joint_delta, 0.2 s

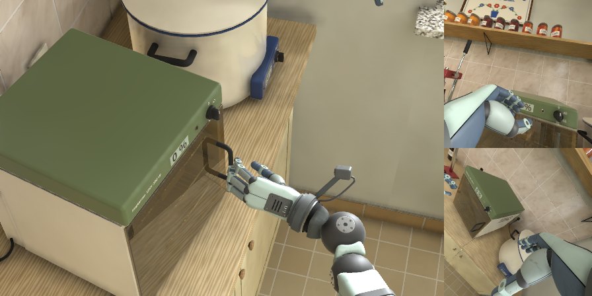R joints 159 28 54 78 76 -31 -45, 514 -227 488, 0 0 -100, 100 0 0, 81, tips 13 -10 103, 18 89 104, 3 90 105, -11 90 102. L joints 101 43 63 112 -28 50 -36, 622 67 332, 64 -73 -24, -74 -50 -45, 22, tips 13 -22 104, 18 -57 106, 4 -57 105, -10 -57 102. Torso joints 789. Camera 407 827 1312, 21 -61 -76, -96 -29 -3

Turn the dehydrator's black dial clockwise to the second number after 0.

R500501500501500500500500 L455406487453340608450501t500500500i500500500m500500500r500500500
